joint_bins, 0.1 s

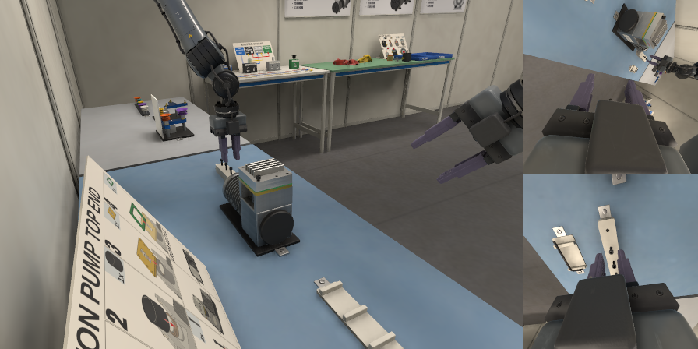R joints 65 54 -123 117 -45 -35 75, 245 -265 85, 0 0 -100, 93 -38 0, 26. L joints 52 85 -92 116 -36 22 115, 300 283 228, 0 -71 -71, 0 -71 71, 58. Torso joints 655. Base. Camera 854 408 434, -67 -61 -42, -66 75 -3

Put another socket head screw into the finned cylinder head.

128 128 128 128 128 128 128 70 128 128 128 128 128 128 128 156 128 128 128 128
